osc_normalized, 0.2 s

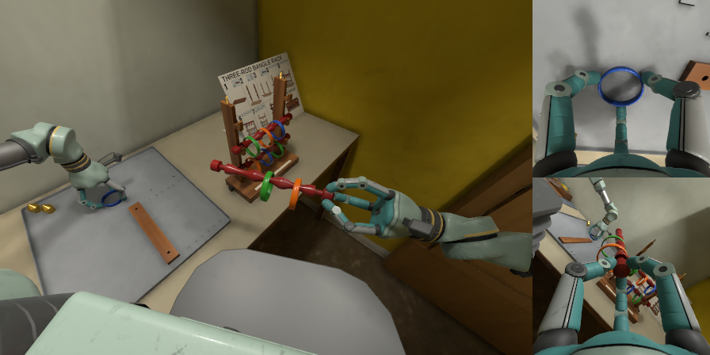R 345 -60 249, 13 99 6, 96 -14 25, 19, tips 0 -16 146, 15 8 146, -17 10 146. L 370 619 19, 0 0 -100, 13 -99 0, 65, tips 0 41 147, 36 -20 147, -35 -20 147. Base. Head 12 48. Camera 101 18 553, 65 14 -75, 21 -98 0

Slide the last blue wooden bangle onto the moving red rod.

[0.000, 0.000, 0.000, 0.000, 0.000, 0.000, 0.94, 0.000, 0.000, 0.000, 0.000, 0.000, 0.000, 0.000, 0.000, 0.000, 0.001, -0.002, 0.006, 0.000, 0.000, 0.000, 0.32, 0.000, -0.042, -0.009, -0.045, 0.025, -0.012, 0.045, 0.031, -0.013, 0.000, 0.000, 0.000, 0.000, 0.000]
